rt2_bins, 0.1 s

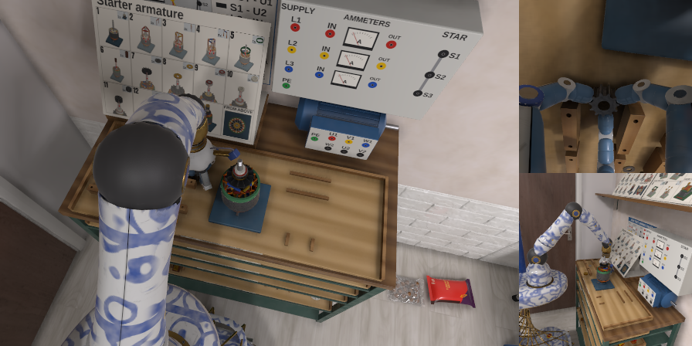R 506 54 17, -1 0 -100, -93 37 1, 26, tips 0 -23 132, 17 10 132, -18 10 132. Base. Camera 120 -158 797, 48 7 -87, 22 -97 4

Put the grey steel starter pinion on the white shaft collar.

0 128 128 128 128 128 128 234 128 128 128 128 128 128 128 128 128 128 128 128
